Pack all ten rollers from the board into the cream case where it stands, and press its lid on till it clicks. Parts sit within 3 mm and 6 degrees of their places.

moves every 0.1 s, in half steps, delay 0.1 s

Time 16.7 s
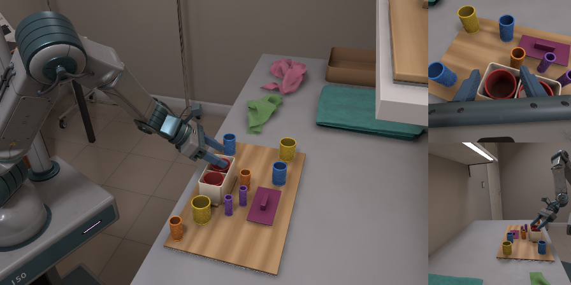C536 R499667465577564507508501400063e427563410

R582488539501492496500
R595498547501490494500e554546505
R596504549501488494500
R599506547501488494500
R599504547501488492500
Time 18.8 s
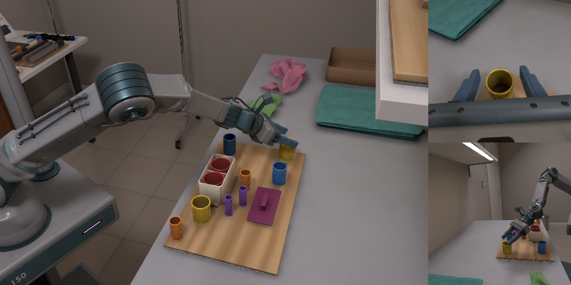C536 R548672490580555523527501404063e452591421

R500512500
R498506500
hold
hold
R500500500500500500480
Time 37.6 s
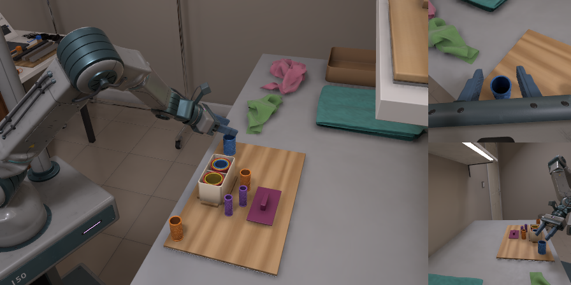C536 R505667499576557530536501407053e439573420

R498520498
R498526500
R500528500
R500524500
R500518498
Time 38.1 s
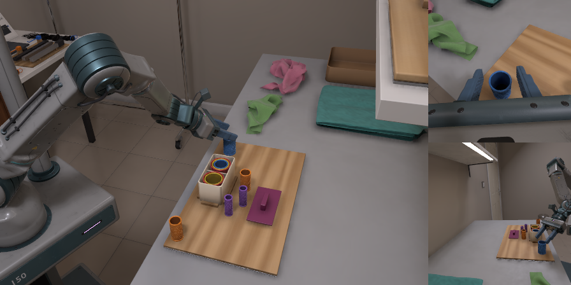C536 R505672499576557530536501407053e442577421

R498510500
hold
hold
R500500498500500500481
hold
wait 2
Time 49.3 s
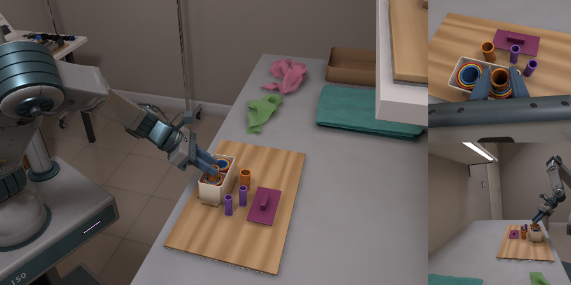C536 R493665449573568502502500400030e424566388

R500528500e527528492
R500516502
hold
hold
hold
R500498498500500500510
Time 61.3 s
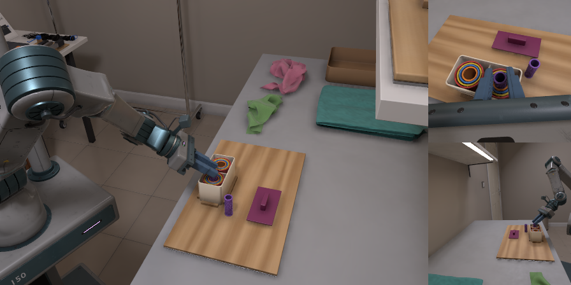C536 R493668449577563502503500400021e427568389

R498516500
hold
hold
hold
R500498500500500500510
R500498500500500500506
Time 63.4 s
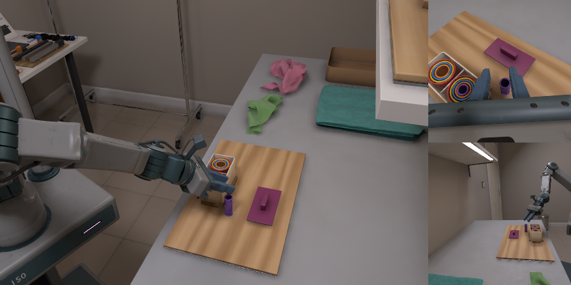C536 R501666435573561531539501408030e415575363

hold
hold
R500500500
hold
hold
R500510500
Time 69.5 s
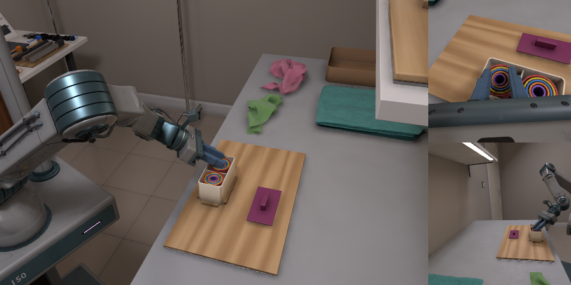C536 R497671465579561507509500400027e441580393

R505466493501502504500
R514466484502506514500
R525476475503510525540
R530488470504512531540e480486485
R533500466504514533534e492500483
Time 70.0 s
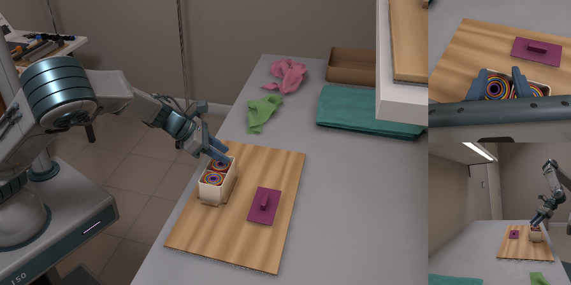C536 R501664461572570504503502400054e434574391

R533504464504514533500e502510484
R535504464504512533500
R533502466504512533500
R533504466503514535500
R530504468503514535500
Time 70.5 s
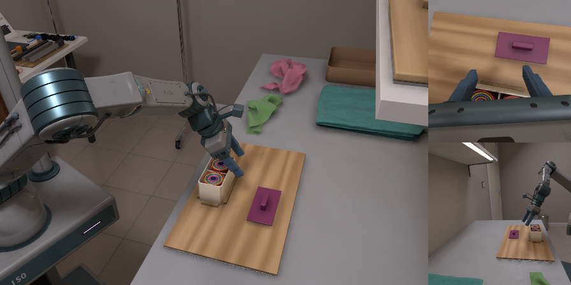C536 R509664453551586500491505401072e435577387

R531508466505514535500
R531512466506514533500
R530524468504514533500
R530536468504512533500
R528544469504512531500
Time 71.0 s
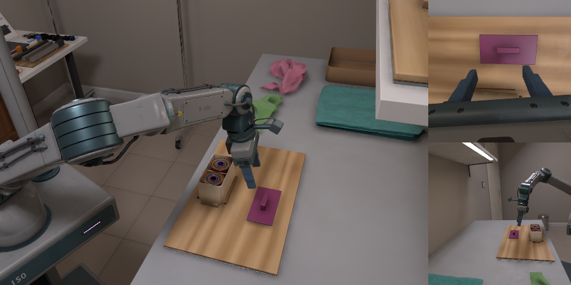C536 R518668444519598499476504403072e444588385

R526546471502512529500
R519540480501508522500
R514528488500506514500
R505514493501504506500
hold
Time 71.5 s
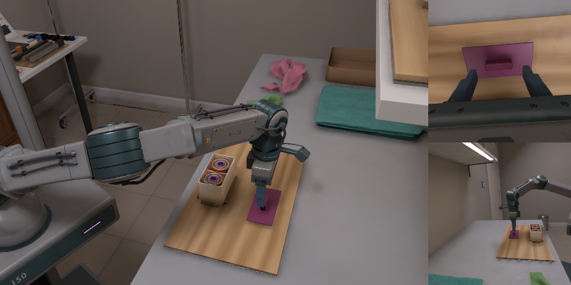C536 R524678438499600501468501405072e453603388

R500502498
hold
hold
R504508501e504512499
R506518501
R504530501
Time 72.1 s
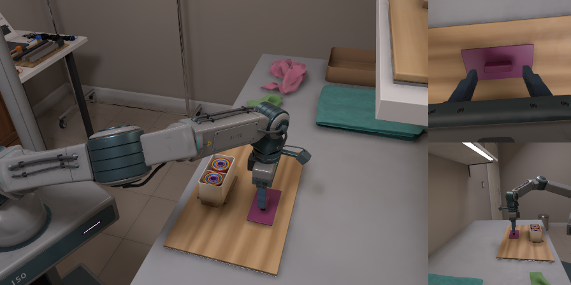C536 R525679438499600501468501405072e453604388

R502532500
R500528500
R500522500
hold
hold
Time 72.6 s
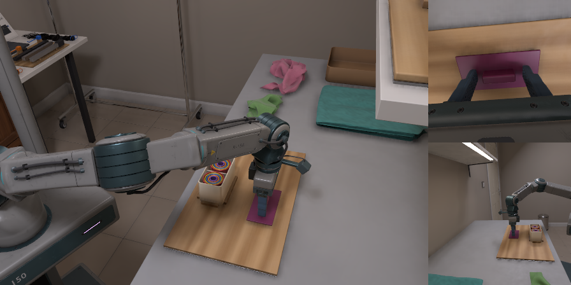C536 R525686438499600501468501405072e455608388

R500500500
R500500500500502500468
hold
hold
hold
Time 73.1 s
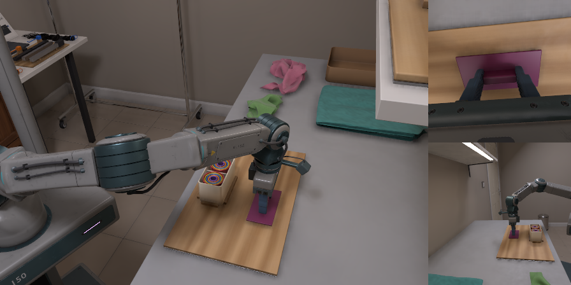C536 R525686438499600501467501406049e455608388

R498492500
R496478501
R485456506
R468434514
R448426523e472446486
R434428530500498500500e468444484
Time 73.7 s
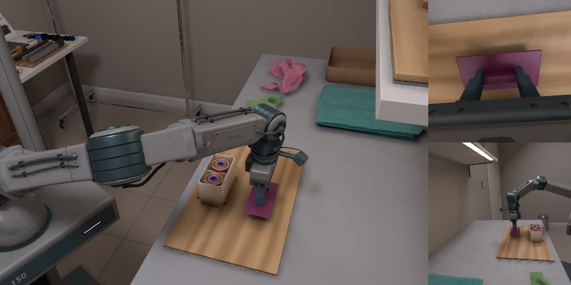C536 R523680439499600501467501406049e452602388

R423444534
R414462539
R414480539
R421496536
R436504528
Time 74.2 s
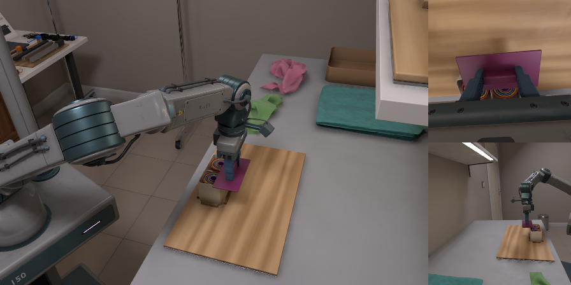C536 R502666448500600501468501405049e443588385

R457504519e490490497
R477502509
hold
R498500502
hold
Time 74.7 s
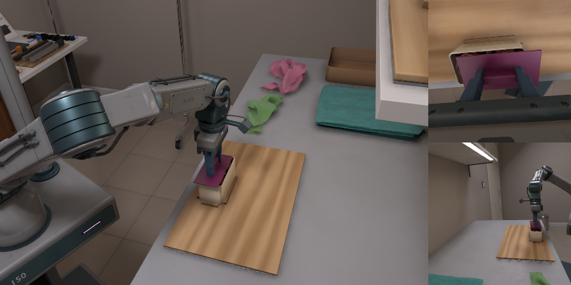C536 R492666453499600501468501405049e441584384

hold
R507502511
R511504522500500498500
R513508524
R508512517
R505512509
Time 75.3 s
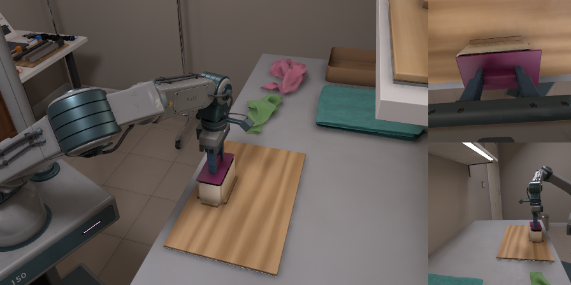C536 R493667456500600501468501405049e443585387

R501510504
R500508500
R498510498
R500512498
R500518498
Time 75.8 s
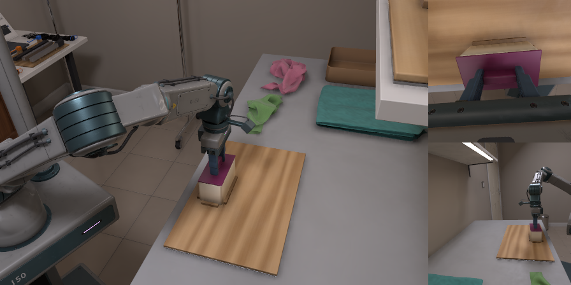C536 R494670458500600501468501405049e444587388

R500522500
R500526500
R500528500
hold
hold
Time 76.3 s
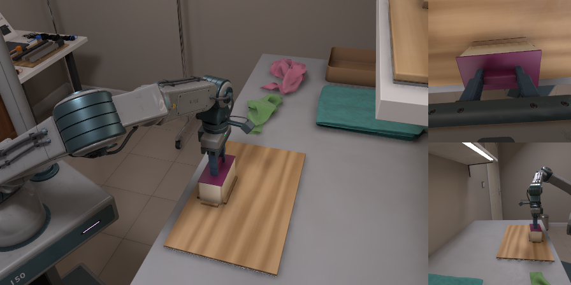C536 R494670458500600501468501405049e444587389

R500520498
R500514498
R500508500
R500500500
R500496500
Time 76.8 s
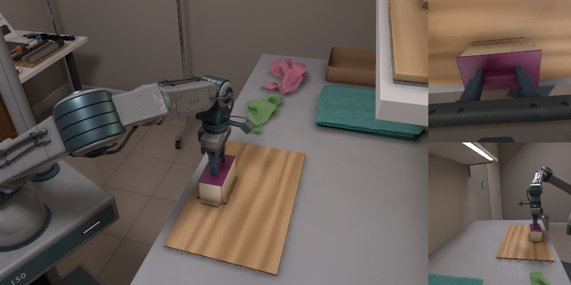C536 R494670458500600501468501405049e444587389

R500490500
hold
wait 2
R500500500
R498504500
R498506500
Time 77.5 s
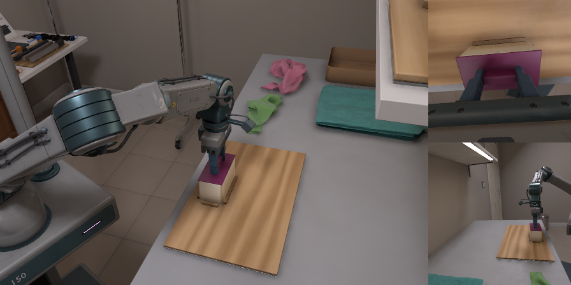C536 R494669458500600501468501405049e444586389

R500506500500500500525
hold
hold
hold
R498498500
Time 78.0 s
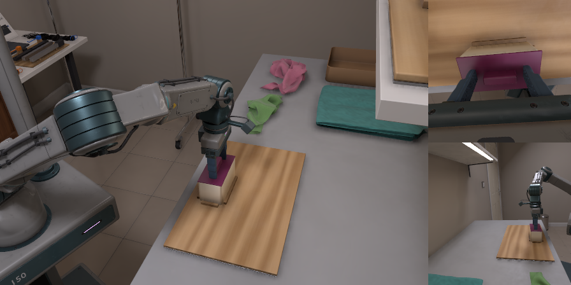C536 R494670458500600501468501405074e444587389

R500484500
R500468500e493492495
R496450497e487484494
R490436497e478474495
R479426493e467464494
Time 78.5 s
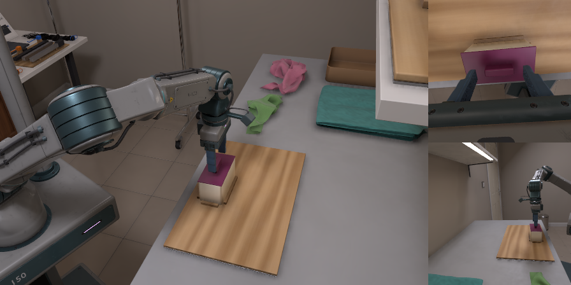C536 R494663457500600501468501405074e442585388

R467426490e459460489
R459428487e456458484
R459434489e458462484
R469452492
R481470493
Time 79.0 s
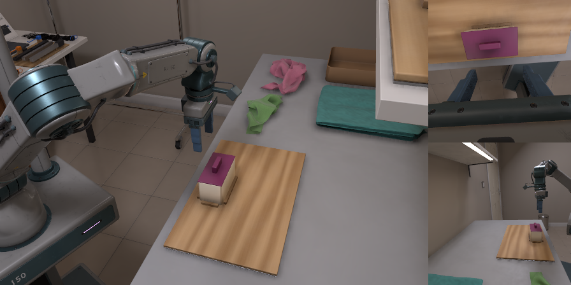C536 R486646455500600501468501405074e432574385

R490486497
hold
hold
hold
hold
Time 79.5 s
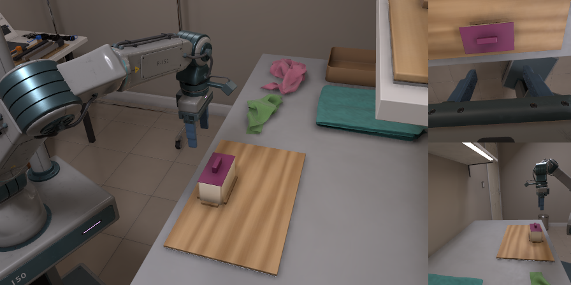C536 R483642454500600501468501405074e429572384

hold
hold
hold
hold
hold
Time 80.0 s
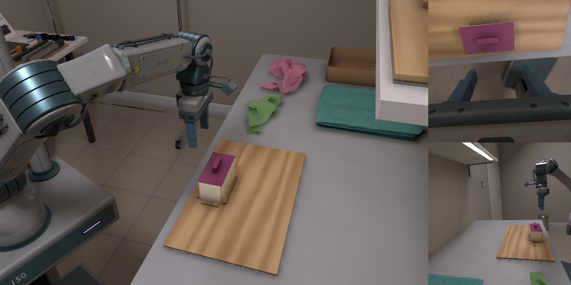C536 R483642454500600501468501405074e429572384

done
